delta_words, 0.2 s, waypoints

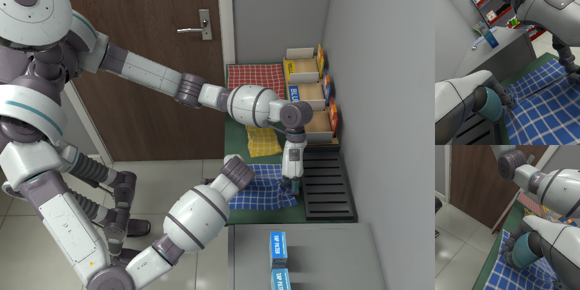R -30 1094 702, 1 100 0, 4 0 100, 0, tips 20 52 151, 29 69 155, 5 73 152. L 160 1094 690, 1 100 0, 4 0 100, 0, tips 17 -57 150, 35 -60 154, 6 -80 153. Base. Camera 1125, -6 78 62, 100 8 0

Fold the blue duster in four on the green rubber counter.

R up 8 tipaway 0t504516494i500484494m500498499 L up 7 near 1 tipaway 0t507486495i494514493m500501500 B500500500
